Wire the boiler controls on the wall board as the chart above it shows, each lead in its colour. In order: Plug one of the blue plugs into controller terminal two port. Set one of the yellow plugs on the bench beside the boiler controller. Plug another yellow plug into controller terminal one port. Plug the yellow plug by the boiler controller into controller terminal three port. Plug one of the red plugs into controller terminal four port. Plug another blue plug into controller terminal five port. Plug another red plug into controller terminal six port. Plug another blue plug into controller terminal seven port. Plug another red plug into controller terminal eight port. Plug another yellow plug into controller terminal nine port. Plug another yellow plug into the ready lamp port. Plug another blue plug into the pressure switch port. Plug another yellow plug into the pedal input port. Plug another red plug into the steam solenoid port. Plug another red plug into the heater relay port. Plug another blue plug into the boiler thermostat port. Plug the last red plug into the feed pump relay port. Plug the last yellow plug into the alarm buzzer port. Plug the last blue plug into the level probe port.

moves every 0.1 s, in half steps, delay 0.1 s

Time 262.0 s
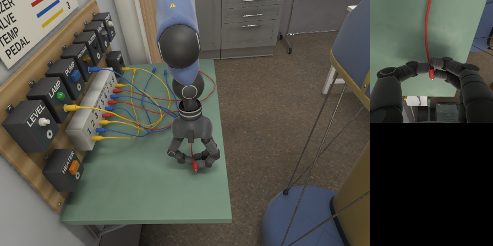C542 R498645367499599490600500492003t500485658i515504660m485516661e491507470

hold
R502478499t500511494i500491495m500489495
R501458504500502500500t500512493m500488494
R494438525500512500500e515456537
R488430551502524499500t500512493i500491495e523448562
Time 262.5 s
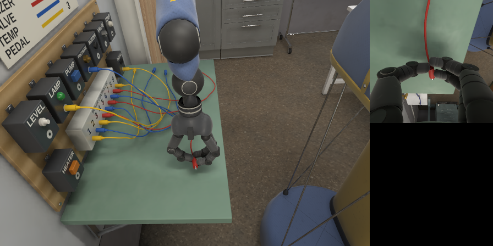C542 R498641367499599489600500492002t500485658i515504659m485516661e492504471

R481424568500532500500t500513492i500490494m500487493e533448578
R478428577500536500500t500515491i500489493m500485492
R478430579502536499500t500516490i500488492m500484492
R478430579502536499500t500517489i500487492m500483491
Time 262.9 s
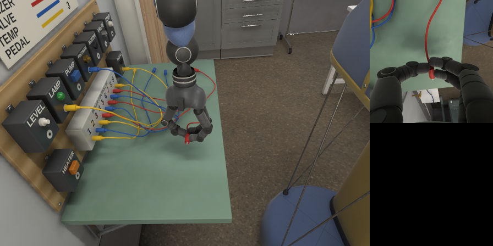C542 R494626380497599489596500470002t500486658i515504659m485516661e499493486

R476432578502538499500e548458579
R474432579502538499500e549462576
R471436577500536500500e552466573
R470442580500536500500
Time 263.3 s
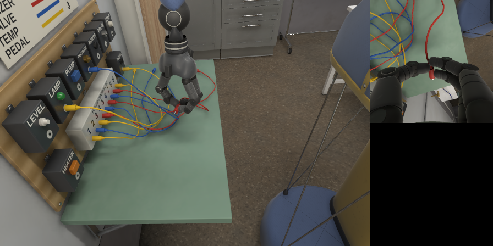C542 R488611398494599491584500446001t500486658i515503659m485516661e509484503

R466448581502538499500t500516490i500488493m500485492
R465450579502538499500t500513492i500491494m500487493
R461456579503536501500t500515491i500489493m500485492e546486554
R459460579503536501500t500517490i500488493m500484492e544486549
